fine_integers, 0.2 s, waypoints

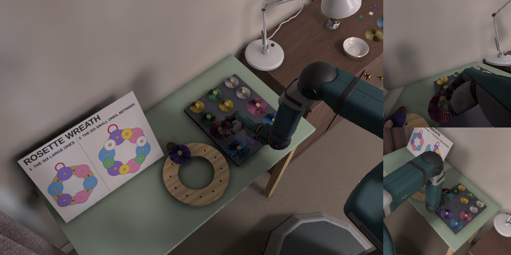R 614 177 883, 43 68 -60, 84 -54 0, 4, tips 15 32 124, 16 58 125, 7 44 64. Base. Camera 117 671 2132, 40 -28 -87, -59 -81 -1
61448,17720,88291,-21729,-11880,-10956,387,1509,3217,12408,1579,5821,12546,674,4387,6411,0,0,0

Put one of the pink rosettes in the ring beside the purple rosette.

60143,24648,87189,-21149,-12541,-10663,0,1625,4484,12030,1776,4620,12142,674,4487,6311,6,0,1
